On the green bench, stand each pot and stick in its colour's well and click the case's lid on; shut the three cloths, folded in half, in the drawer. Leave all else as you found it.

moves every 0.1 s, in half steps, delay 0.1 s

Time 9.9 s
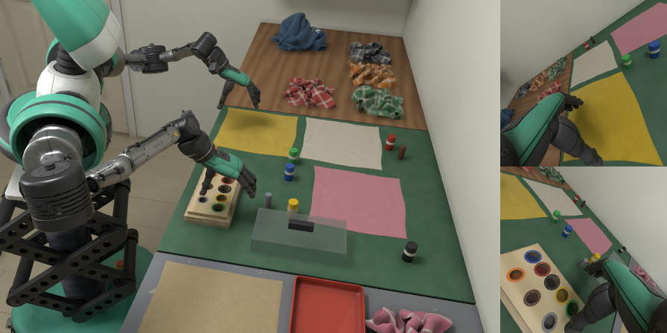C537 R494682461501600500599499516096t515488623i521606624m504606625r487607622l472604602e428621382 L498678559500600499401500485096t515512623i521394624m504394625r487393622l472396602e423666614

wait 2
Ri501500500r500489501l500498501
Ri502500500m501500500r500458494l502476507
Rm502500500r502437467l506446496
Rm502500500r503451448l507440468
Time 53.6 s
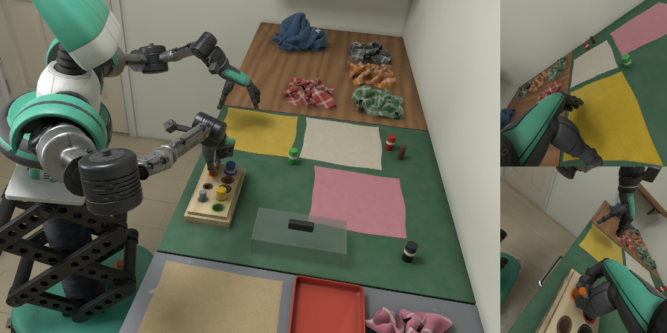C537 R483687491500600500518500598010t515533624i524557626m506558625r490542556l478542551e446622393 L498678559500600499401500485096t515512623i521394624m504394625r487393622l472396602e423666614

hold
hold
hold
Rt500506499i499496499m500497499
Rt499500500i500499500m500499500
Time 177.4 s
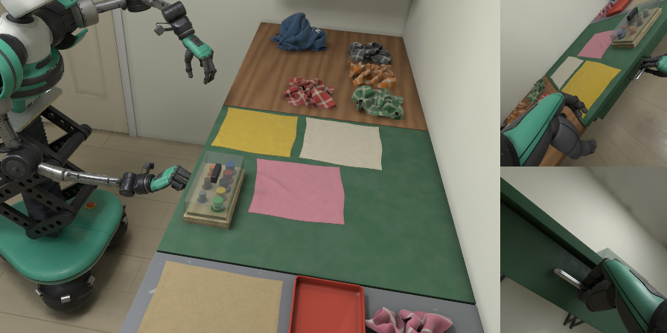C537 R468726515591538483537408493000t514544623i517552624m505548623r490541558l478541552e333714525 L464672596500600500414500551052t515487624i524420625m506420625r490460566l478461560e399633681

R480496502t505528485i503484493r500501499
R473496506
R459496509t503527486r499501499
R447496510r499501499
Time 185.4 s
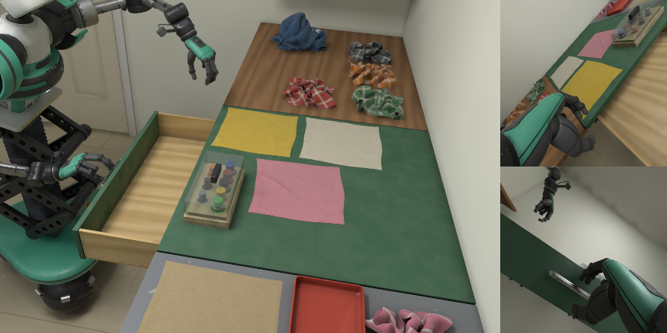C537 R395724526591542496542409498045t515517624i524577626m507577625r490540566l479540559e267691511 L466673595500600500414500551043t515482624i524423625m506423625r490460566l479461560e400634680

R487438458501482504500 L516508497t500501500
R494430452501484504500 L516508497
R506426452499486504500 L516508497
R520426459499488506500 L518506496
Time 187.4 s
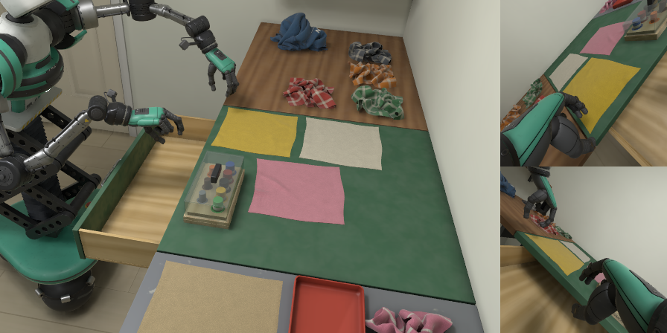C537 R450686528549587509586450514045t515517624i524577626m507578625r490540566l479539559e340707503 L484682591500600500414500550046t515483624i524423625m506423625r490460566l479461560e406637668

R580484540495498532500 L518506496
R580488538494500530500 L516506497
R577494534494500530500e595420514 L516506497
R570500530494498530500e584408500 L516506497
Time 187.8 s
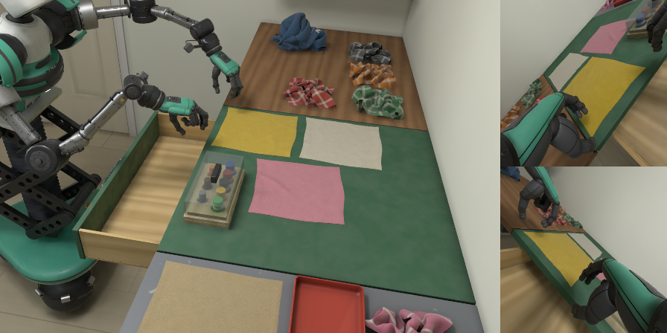C537 R466684536527596505595472516045t515517624i524577626m507578625r490540566l479539559e365695509 L487684591500600500414500551046t515483624i524423625m506423625r490460566l479461560e407638665

R564506519494498528500e570408501 L516508497
R557510516495498526500e558416512 L512506497
R544508513496500519500e545434517 L510504500
R528504508497500513500e529456518 L508502498
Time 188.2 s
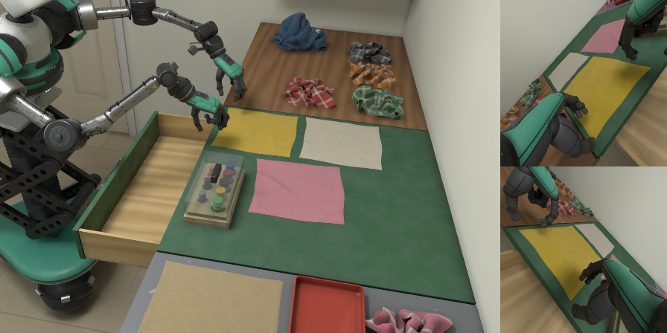C537 R480686540504600501598496517045t515517624i524577626m507578625r490540566l479540559e382673511 L490686590500600500414500550046t515483624i524423625m506423625r490460566l479461560e408639662

R516502507
hold
hold
R500500500500500500500
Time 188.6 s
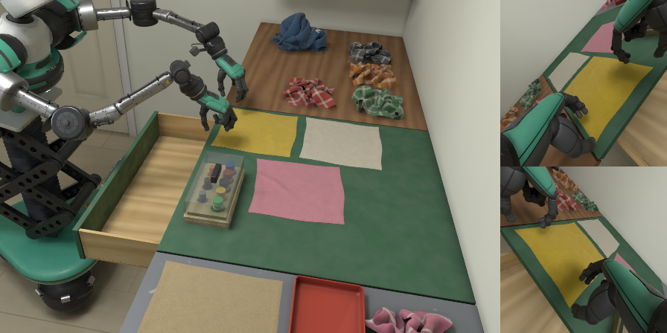C537 R483686541500600500598500517045t515517624i524577626m507578625r490540566l479540559e384670513 L491686590500600500414500551046t515483624i524423625m506423625r490460566l479461560e409639661

hold
hold
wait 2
L500498502
hold
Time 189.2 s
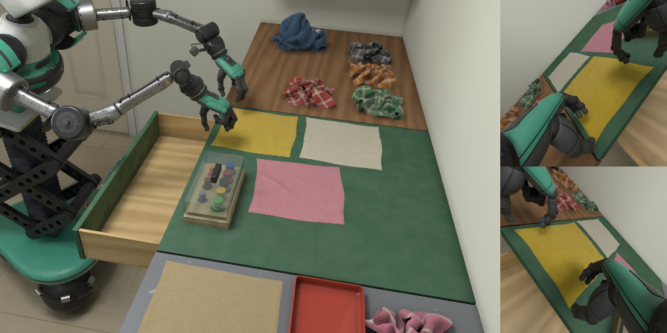C537 R483686541500600500599500517045t515517624i524577626m507578625r490540566l479540559e384670513 L491686590500600500414500550046t515483624i524423625m506423625r490460566l479461560e409639661

hold
hold
B502500500
B507500500
B513501500
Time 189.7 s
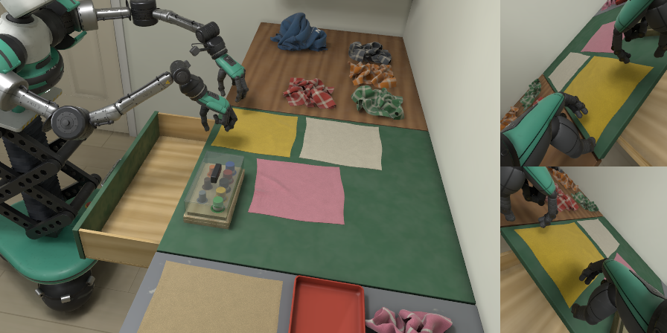C537 R483686541500600500598500517045t515517624i524577626m507578625r490540566l479540559e385670512 L492685590500600500414500550046t515483624i524423625m506423625r490460566l479461560e410639661

B520501499
B525502499
B530502499
B531502499
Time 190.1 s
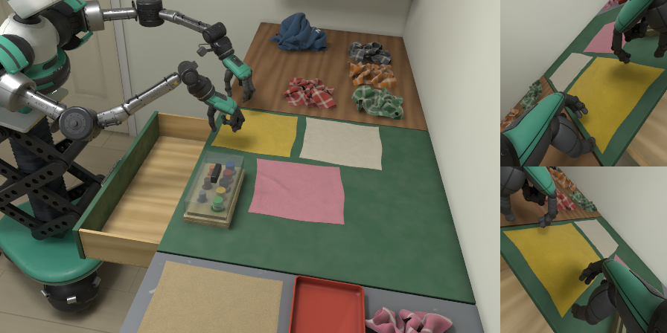C537 R490686540500600500599500517045t515517624i524577626m507578625r490540566l479539559e392670512 L499686589500600500414500551046t515483624i524423625m506423625r490460566l479461560e416639660

B532501499
B530502499
B527502499
B522501499
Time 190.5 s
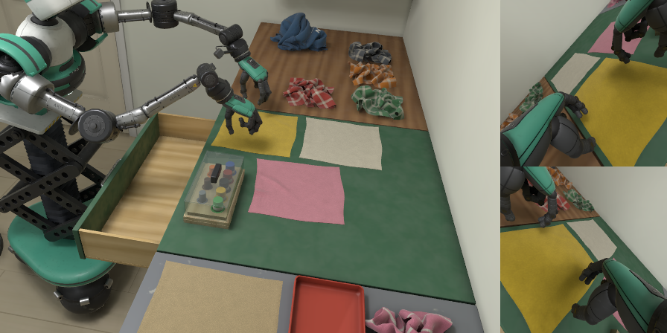C537 R505686537500600500599500517045t515517624i524577626m507578625r490540566l479540559e407670509 L514686586500600500414500551046t515483624i524423625m506423625r490460566l479461560e432639658

B516501500
B509501500
hold
hold
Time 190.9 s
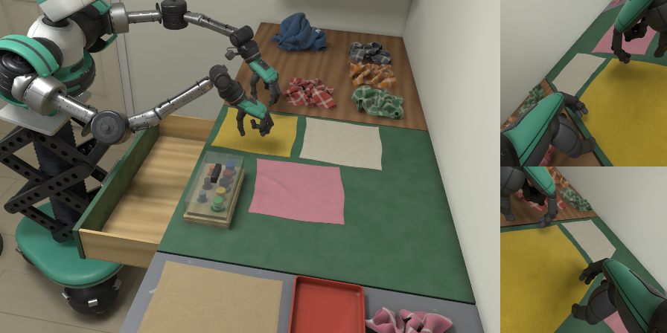C537 R511687536500600500599500517045t515517624i524577626m507578625r490540566l479540559e412670509 L520686586500600500414500551046t515483624i524423625m506423625r490460566l479461560e437639657

hold
hold
hold
hold
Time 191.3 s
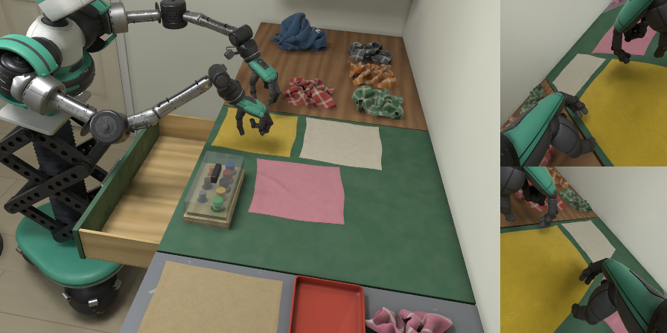C537 R510686537500600500599500517045t515517624i524577626m507578625r490540566l479540559e411670509 L519686586500600500414500551046t515483624i524423625m506423625r490460566l479461560e437639657

hold
L498498500
hold
hold
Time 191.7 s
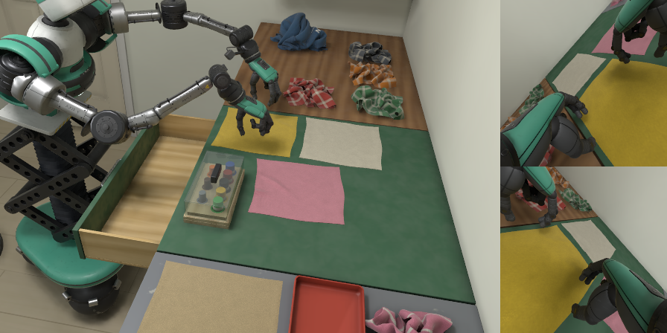C537 R510686537500600500599500517045t515517624i524577626m507578625r490540566l479540559e412670509 L519686586500600500414500551046t515483624i524423625m506423625r490460566l479461560e437639657

R500504500 L500504500
R500508498 L500508500
R498518498 L500518498
R498526498500500498500 L499526496500500498500
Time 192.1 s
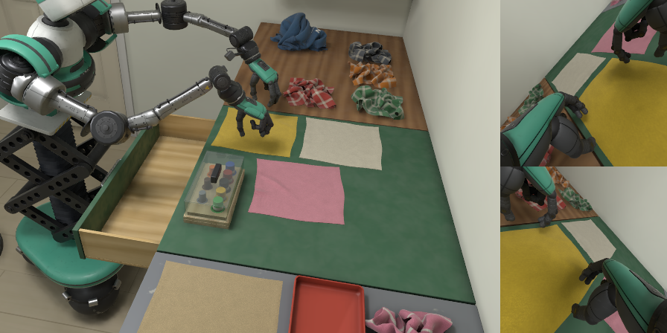C537 R510687536500600500599500517045t515517624i524577626m507578625r490540566l479539559e411670509 L519687586500600500414500551046t515483624i524423625m506423625r490460566l479461560e437640657

R500532498 L499534496
R499534496502502498500 L502536498
R497530497 L502530498
R500520498 L500524498500502498500
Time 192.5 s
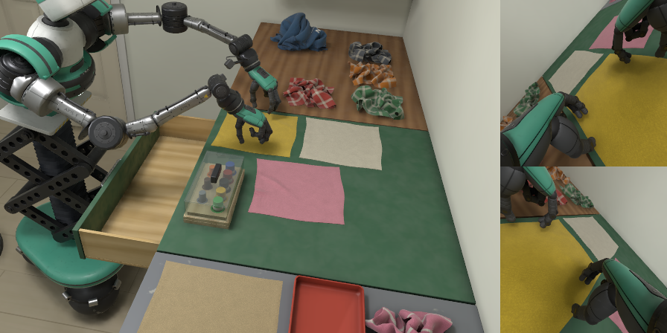C537 R510695536501600501599499516045t515517624i524577626m507578625r490540566l479540559e409675508 L520695585501600500414501551046t515483624i524423625m506423625r490460566l479461560e437643657

R500512498 L498516500
R498510500 L498512502
R498508500 L500508500
R500508500 L500508500
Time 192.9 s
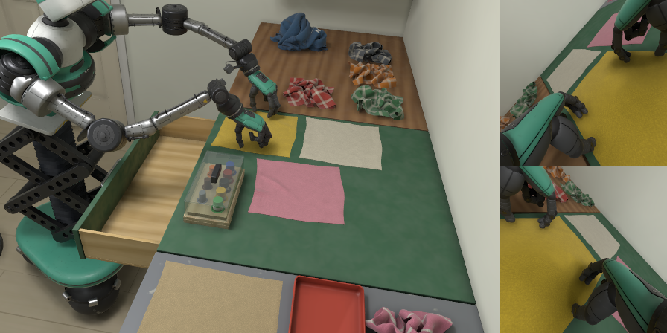C537 R510697536501600501599499516045t515517624i524577626m507578625r490540566l479540559e408676508 L519698585501600499414501552046t515483624i524423625m506423625r490460566l479461560e437645657

L500506500
R500504500
hold
L500502500
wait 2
Rt500505500i500495500m500496500 Lt500496500i500505500m500505500
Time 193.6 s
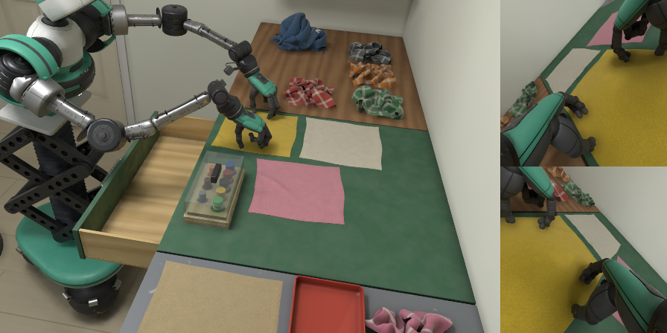C537 R510698536501600501599499516046t515516624i524577626m507578625r490540566l479540559e408676508 L519698585501600500414501552046t515483624i524423625m506423625r490460566l479461560e437645657

R500506500 L500502500
Ri500494500m500496500 Lt500496500i500505500m500505500
Rt500505500i500494500m500496500 Lt500496500i500505500m500505500
Ri500494500m500496500 Lt500496500i500505500m500505500
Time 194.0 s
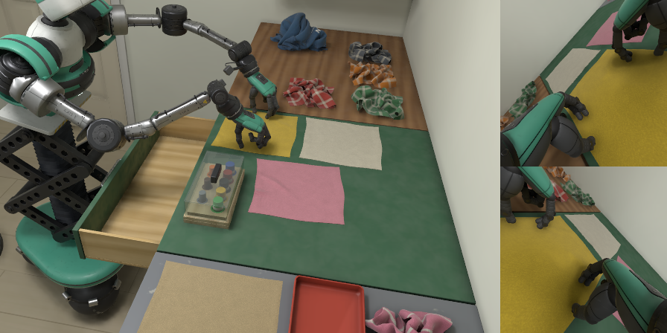C537 R510698536501600500599499516039t515517624i524571626m507573625r490540566l479540559e408676508 L519698585501600500414501552039t515482624i524428625m506428625r490460566l479461560e437645657

Rt500505500i500494500m500496501 Lt500495500i500505500m500505500
Rt500506500i500494500m500496501 Li500505500m500505500
Ri500494500m500495500 Lt500494500i500505500m500505500
Rt500502500i500494500m500494500 Lt500494500i500505500m500505500
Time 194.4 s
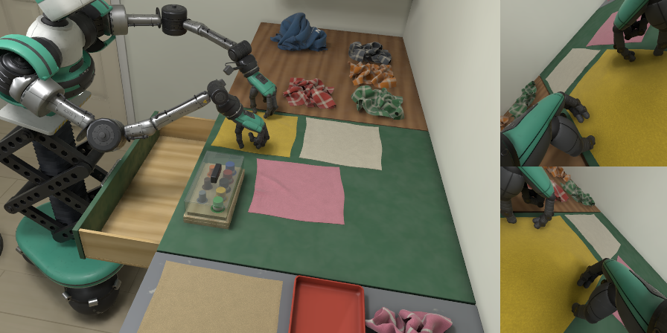C537 R510698536501600500599499516032t515518625i524563626m507568626r490540566l479540559e408676508 L519698585501600500414501552031t515480625i524435625m506435625r490460566l479461560e437645657

Ri500494500m500494500 Lt500493500i500505500m500505500
Ri500494500m500494500 Lt500492499i500505500m500505500
Ri500494500m500494500 Lt500497499i500505500m500505500
Ri500493500m500494500 Li500505500m500505500
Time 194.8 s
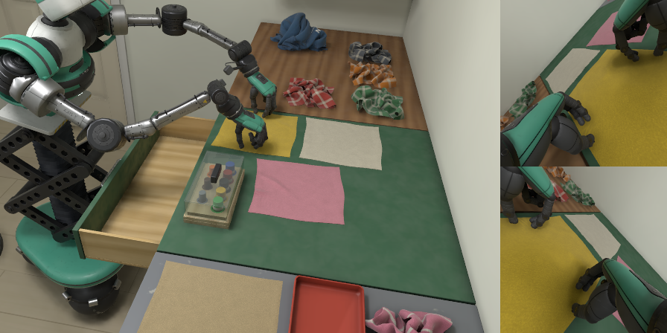C537 R510698536501600500599499516025t514518625i524556626m507560626r490540566l479539559e408676508 L519698585501600500414501552020t514476625i524441625m506441625r490460566l479461560e437645657

Ri500493499m500494500 Li500505500m500505500
Ri500494498m500494499 Li500506500m500505500
Rm500493499 Li500507499m500505500
Rm500493499 Li500508499m500505500
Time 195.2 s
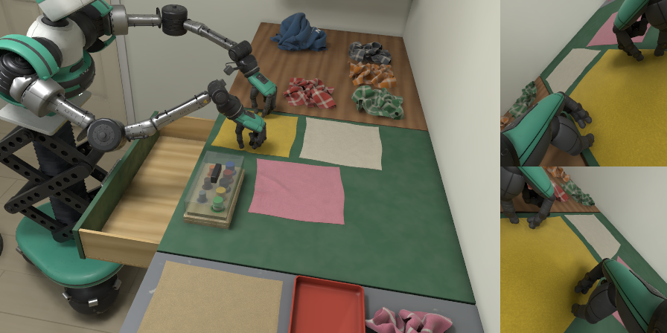C537 R510698536501600501599499516017t515517625i524547624m507552625r490540566l479540559e408676508 L519698585502600499414502552014t515477624i524447626m506448626r490460566l479461560e437645657

Rm500495500 Lm500505499
Rt501513498i499500500m499498498 Lt501488498i498505498m500505497r500500499l500500499
Rt502525495i497495498m499494496r500500497l500500498 Lt502476494i497508496m499509494r500500497l500500497
Rt503534491i496490496m498490494 Lt504468489i496510495m498512493l501500497
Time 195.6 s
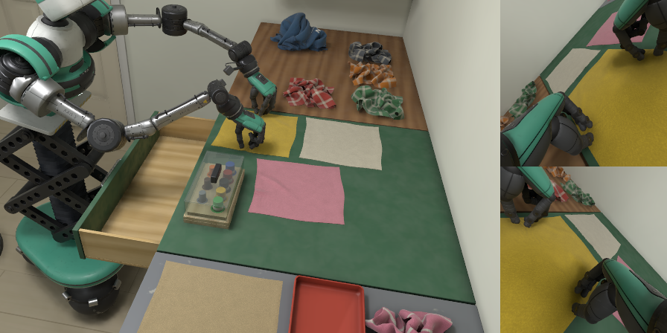C537 R510698536501600500599499516005t515526624i523546624m506546623r490540565l479540559e408676508 L519699585501600500414501552000t515467623i522458623m506455622r490460565l479461559e437645657

Rt503529490i497489495m499490494r500500497l501500497 Lt503476491i497508496r500500497l501499497
Rt502525491i497489495m498490495r500500497 Lt501503502i501495502m501496504r500500502l500500502
Rt503526491m498489495r500500497l501501498 Lt500499502r500500503
Rt503526490m499489494r500500497l500500498 Lt500497502
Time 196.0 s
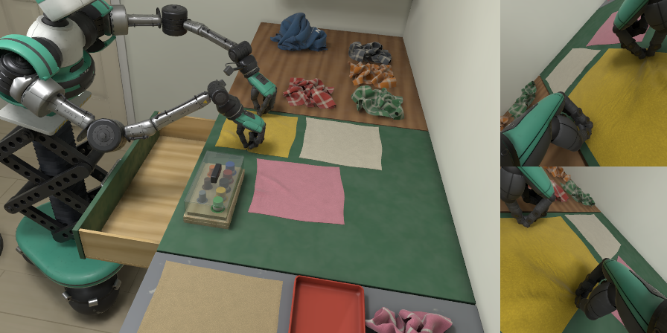C537 R510698536501600501599499516000t515531623i521544623m505544623r490540562l479540556e408676508 L519699585501600500414502552000t515465623i523455624m506456624r490460564l479461558e437645657

Rt503528490r500500497l500500498 Lt500495501
Rl500500498 Lt500494500
R502500500t502528489r500501497l500501498 L502500500t500492499
Rt502528489l500501498 Lt500491499
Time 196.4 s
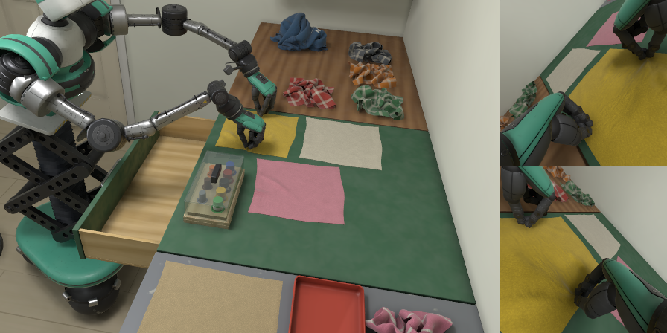C537 R510698536502600501599498516000t516531624i522544623m505543623r490540559l479540553e408676508 L519698585501600500414501552000t515463625i524452625m507453625r490460566l478461559e437645657

Lt500491499
Rr499501499l500501499 L500502500m499502500
R500502500l500501499 Lt501484494i498505498m499507496r500500499l500500499
R500502500t502527490 Lt501479491i497509496m498510494r500500498l501500498
Rt501518494i500499499m500501499r500500501l500500501 L500500500t501489495i499501500m499501498
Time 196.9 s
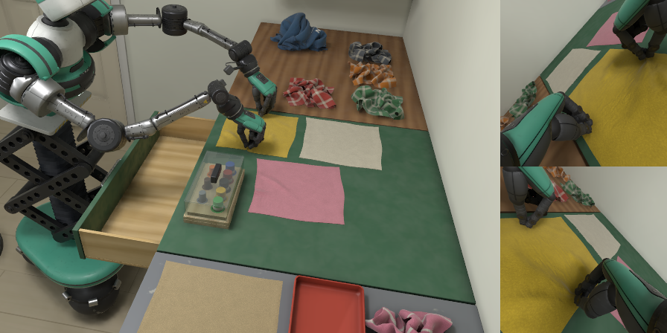C537 R510698536501600501599498516000t516532624i522544623m505542623r490542556l478542551e408676508 L519698585501600500414501552000t516459626i524451625m507453626r490460566l478461559e437645657

Rt499494501i503523505m502525505r500500502 L500496500t499515501i502482503m502477503r500500499l501500500
Rt498473501i502543503m501540504r500499506l501497505 L500494500t500532502i501466502m501458503r500500502l500500502
Rt499466501i501543501m500540501r500499505l501498504 Lt500537501i500465500m500462500
Rt500473499i500535497m499530498l500499503 Lt500527498i498476497m499475496
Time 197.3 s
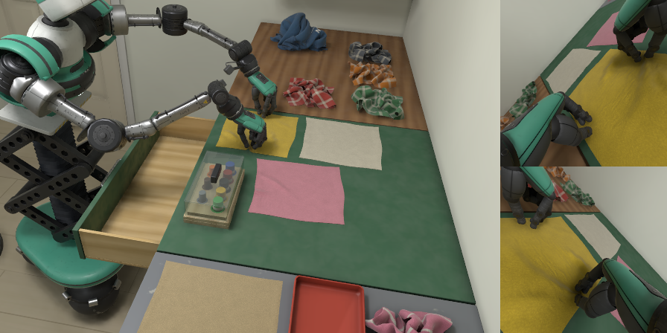C537 R510698536502600501599498516020t515526625i524559628m507564627r490541559l478541553e408676508 L519698585501600500414501552023t515471626i526435629m507432628r490460565l479461558e437645657

Rt500489499i498521495r500500502l500500502 Li498487497m499491497
Rt500493499i499507498r500500502 Lm500497499
Ri500499500m501500500r500500502l501500502
R498498500t500495500r500500502
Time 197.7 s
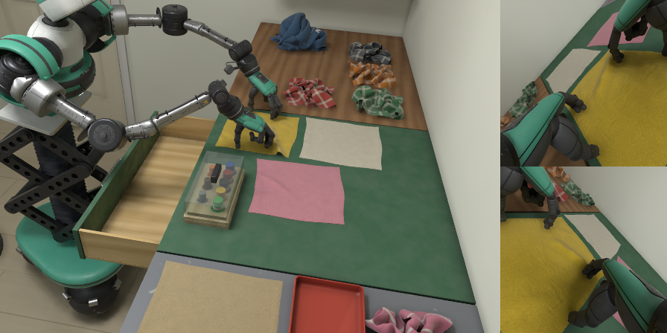C537 R510698536501600500599499516077t515503624i523596624m506594625r490540564l478539557e409676508 L520698585501600500414501552074t515497624i523409625m506408625r490460566l479461560e437645657

R498496500i500497501r500500502l500500502
R500494500
Rt500502500
Rt500503500
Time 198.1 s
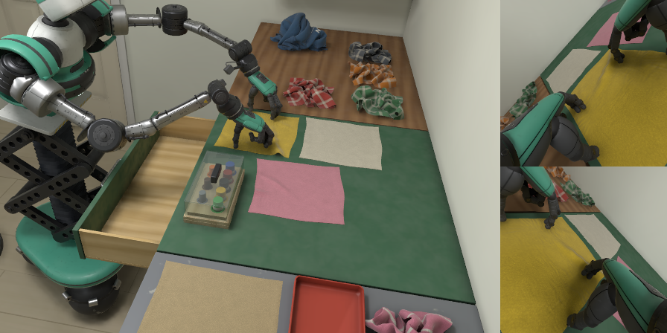C537 R510698536501600500599499516078t515498624i524592625m507592625r490540566l478539559e408676508 L519698585501600500414501552075t515498624i523409625m506408625r490460566l479461560e437645657

hold
hold
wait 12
R500498500500502500500 L502498500500496500500
R502498502500506500500 L503498497500494500500
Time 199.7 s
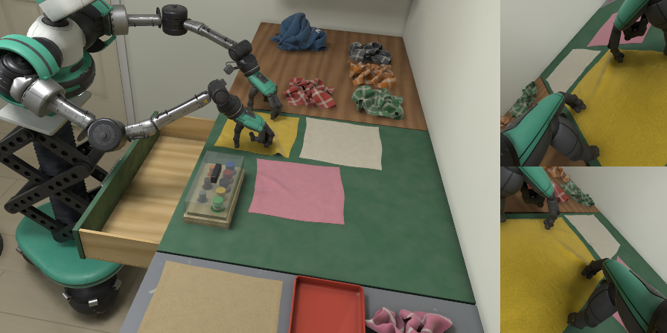C537 R510697536501600501599499515075t515501624i523592625m507592625r490541566l478539560e409676508 L520698585501600500414501551075t515498624i523409625m506408625r490460566l479461560e437645657

R505496503500510500500 L503496495500490500500
R505496503500514500500 L505496495500486500500
R505496503500514500500 L507496494500484500500
R505498503500512500500 L505496495500484500500
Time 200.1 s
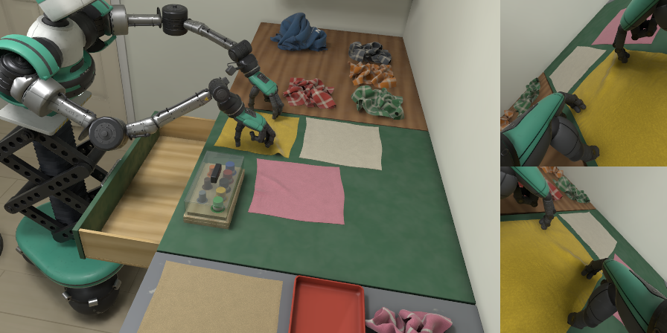C537 R511697536501600501600499508075t515501624i523592625m507592625r490541566l478539560e409675509 L521697584501600500410501544075t515498624i523409625m506408625r490460566l479461560e437644656

R502502502498508500500 L503500495500488500500
R500506502 L502504498
R500506500 L500506500
R500506500 L500506500
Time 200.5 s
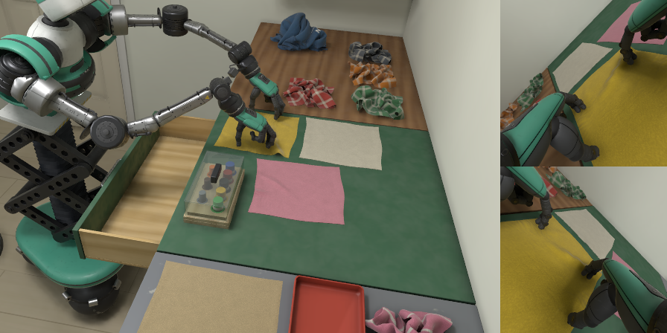C537 R512697537501600500600499503075t515501624i523592625m507592625r490541566l478539560e410675511 L521698583501600500408501538075t515498624i523409625m506408625r490460566l479461560e438644653

R500504500 L500506498
R498504500 L500504498
hold
Rt500501500
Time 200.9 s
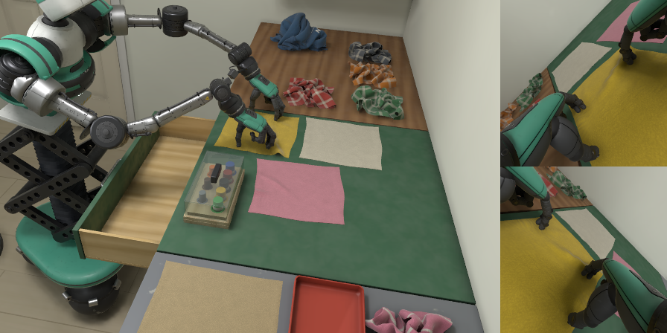C537 R512698537501600500600499503075t515502624i523592625m507592625r490541566l478539560e410675511 L521699583501600500408501538075t515498624i523409625m506408625r490460566l479461560e438645653

Lt500501500
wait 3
L500502500
hold
hold
Rt500506500i500493500m500494500 Lt500494500i500506500m500506500
Rt500512500i500488500m500489500 Lt500488500i500511500m500511500
Rt500513500i500487500m500488500 Lt500487500i500512500m500512500
Rt500513500i500488500m500488500 Lt500488500i500512500m500512500
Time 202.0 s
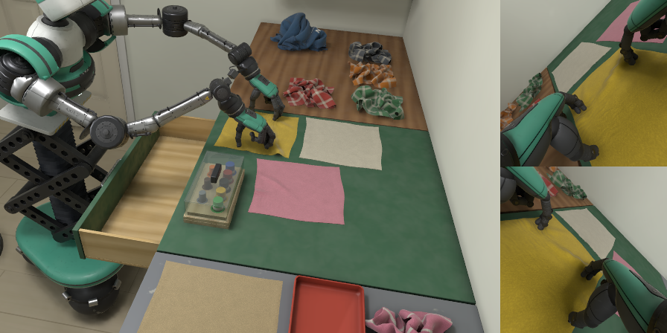C537 R511698537501600500600499503066t515504624i523585625m507587625r490541566l478539560e410675511 L521699583501600500408501538066t515495624i523415625m506413625r490460566l479461560e438645653

Rt500512500i500495500m500494500 Lt500489500i500505500m500506500
Rt500499500i500496500m500495500 Lt500490500i500505500m500505500
Rt501504500m500498500 Lt501496500m500504500
Rt501516498i500492499m499493498r500500498l501500498 Lt501496500
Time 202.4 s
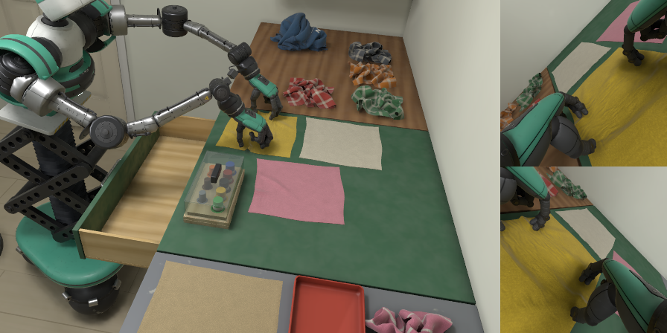C537 R511698537501600500600499503049t515511624i523575625m507576625r490541566l478539560e410675511 L521698583501600500408501538046t514485625i523425625m506423625r490460566l479461560e438645653

Rt500503500i500499500m500498500r500500501l501500500 Lt501495500
Rt501506500i500498500m500498500r500500501
Rt501514498i499494499m500494499r500500499l500500499 Lt501489498i500505499m500505499r500500499l500500499
Rt500505500i500502500m500501500r500499500l500499500 Lt502479496i499510498m500509498r500500497l500500497
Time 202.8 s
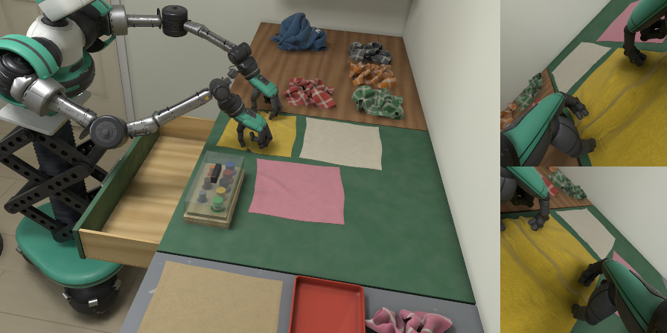C537 R511698537501600500600499503040t515516624i523571625m506572625r490540566l479539559e410675511 L521698583501600500408501538044t515485625i523427625m506426625r490460566l479461560e438645653

Rt501509499i500498500m500498500r500500499l500500499 Lt502478495i499511498m500510497l501500497
Rt500500501i501506501m500504502r500500501l500500501 Lt501488498m500507499r500500497
Rm500503501 Lt500499500i500503500r500500497l501499498
Lt499505502i501500501m500501501r500500497l500500498
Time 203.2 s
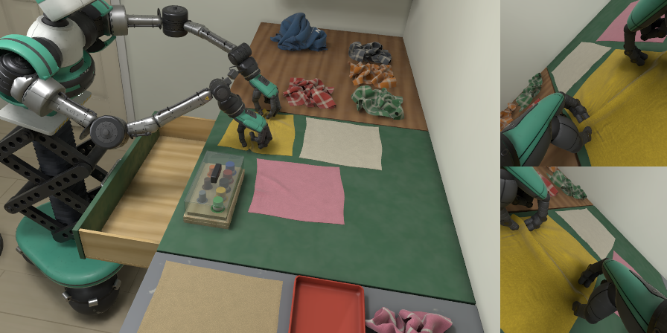C537 R511698537501600500600499503034t515520624i523569625m506570625r490540565l479539559e410675511 L521699583501600500408501538011t517463621i522438623m506436623r490460563l479461557e438645653

Ri500501500 Lt499506502m500500501r500500497l500500498
Lt499505502l500500498
Li500500501r500499499l500499499
Lt500502501m500500501r500499500l500499500
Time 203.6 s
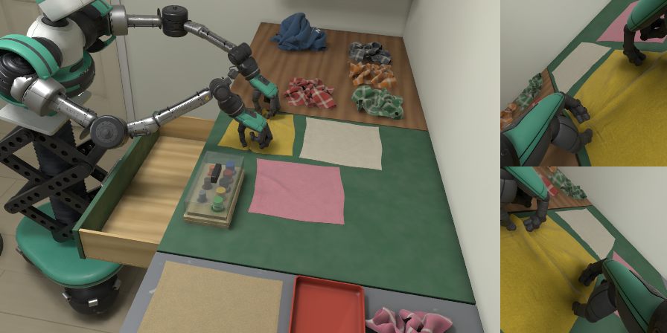C537 R511698537501600500600499503037t515520625i524573625m506573625r490540566l478539560e410675511 L521699583501600500408501538017t515469623i523438624m506436624r490460560l479460554e438645653

L500502500500500502500r500499502l500500502
hold
Lm500501500r500500503l500501502
Lt500501500l500501502
Lr500500502
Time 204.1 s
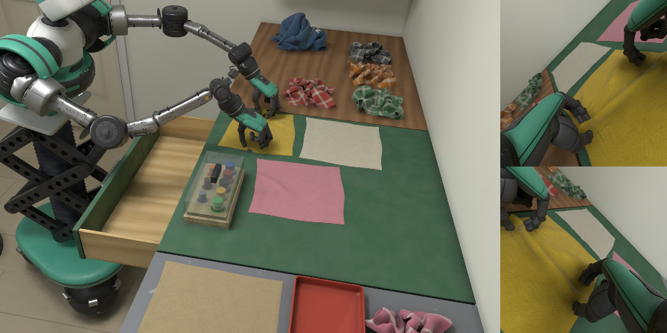C537 R511698537501600500600499503037t515520625i524573625m506573625r490540566l478539560e410675511 L521699583501600500408501538018t515471624i523439625m506437625r490459562l478460556e438645653

Ll501500502
hold
Rt499501499 Lr500500501
hold
R502504500500500502500t500506500i500495500m500495500 Lt500495499i500503499m500503499
Rt500504500 Lt501486496i499508498m499508498r499500498l500500498
R502504500501500504500t500505500i500495500m500495500 Lt502477492i498512496m499512496r499500497
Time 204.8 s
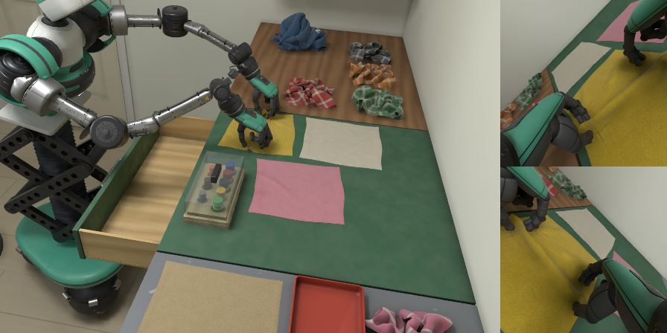C537 R511698537501600500600499503036t515521624i524572625m506573625r490540566l478539560e410675511 L521699583501600500408501538017t515470624i523439625m506437625r491459564l479461558e438645653

Rt500505500i500495500m500495500 Lt502479491i498511496m499511495l500500497
Ri500495500m500495500 Lt502485494i499509497m500508497r500500497
Rt500504500i500494500m500495500 Lt502485494m500507497l501499498
Rt500505500i500494500m500494500 Lt502484494i499510497m500508497r500499497l501499498
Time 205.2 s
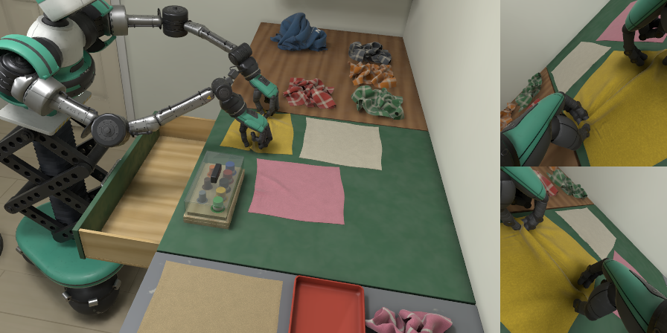C537 R512698537499600500600501503026t515526625i524566626m507568626r490540566l478539560e410674511 L521699583501600500408501538000t516458620i522445624m506445622r490459561l479461555e438645653

Rt500505500i500493500m500494500 Lt502483493i498511496m499509496l500499498
Rt500505500i499492499m500494500 Li498512496r500499497l500500498
Rt500505500i499497499m500494500 Lt502482492i498513495m500510496l500499498
Rt500505500m500494500 Lr500499498
